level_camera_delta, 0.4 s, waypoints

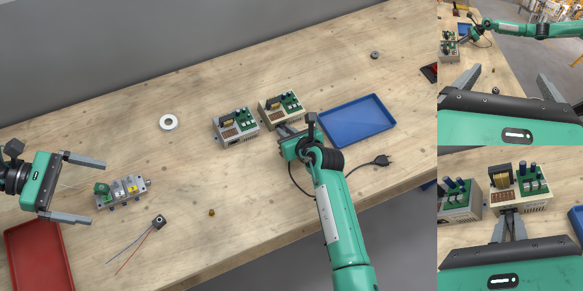R 191 951 543, -31 59 75, 92 -2 39, 16. L -246 724 273, 95 30 -9, -7 -8 -99, 110. Camera 978, 0 89 46, 100 -1 0

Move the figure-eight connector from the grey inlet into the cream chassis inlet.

R501500498500500500529 L500500499
